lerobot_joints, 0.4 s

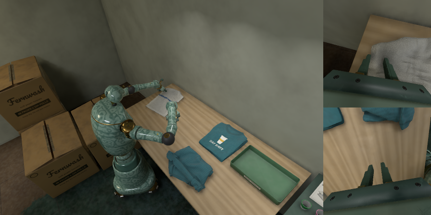R joints 105 64 -84 116 137 -121 4, 443 -300 190, -1 0 -100, -100 0 1, 22. L joints 81 23 -76 37 67 -56 -139, 773 333 27, 58 15 -80, 9 -99 -13, 36. Torso joints 266. Base. Camera -151 -1267 1428, 34 66 -67, 81 -57 -14
{"right_j1.pos": 104.7, "right_j2.pos": 64.1, "right_j3.pos": -84.5, "right_j4.pos": 116.3, "right_j5.pos": 137.4, "right_j6.pos": -120.6, "right_j7.pos": 4.1, "right_grip.pos": 20, "left_j1.pos": 81.4, "left_j2.pos": 22.8, "left_j3.pos": -75.9, "left_j4.pos": 36.6, "left_j5.pos": 67.0, "left_j6.pos": -56.1, "left_j7.pos": -138.9, "left_grip.pos": 33, "t1.pos": 266.3, "forward.pos": 0.0, "left.pos": 0.0, "turn_left.pos": 0.0}

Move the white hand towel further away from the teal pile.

{"right_j1.pos": 104.7, "right_j2.pos": 64.1, "right_j3.pos": -84.5, "right_j4.pos": 116.3, "right_j5.pos": 137.4, "right_j6.pos": -120.6, "right_j7.pos": 4.1, "right_grip.pos": 20, "left_j1.pos": 82.6, "left_j2.pos": 25.2, "left_j3.pos": -74.2, "left_j4.pos": 40.3, "left_j5.pos": 71.2, "left_j6.pos": -61.0, "left_j7.pos": -140.4, "left_grip.pos": 33, "t1.pos": 266.3, "forward.pos": 0.0, "left.pos": 0.0, "turn_left.pos": 0.0}
